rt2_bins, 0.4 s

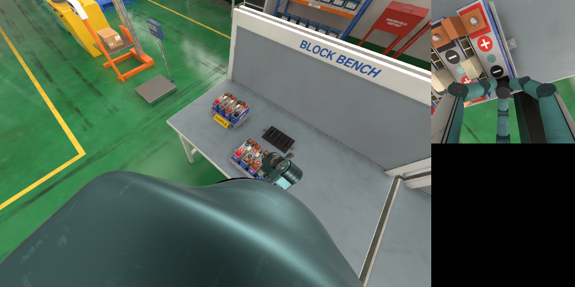R 408 -49 124, 0 1 -100, -87 -49 -1, 23, tips 0 -20 152, 18 10 152, -17 10 152. Base. Camera 86 36 821, 41 27 -87, 55 -84 0

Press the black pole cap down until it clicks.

0 128 128 128 128 128 128 203 128 127 128 129 128 128 126 129 128 128 128 128
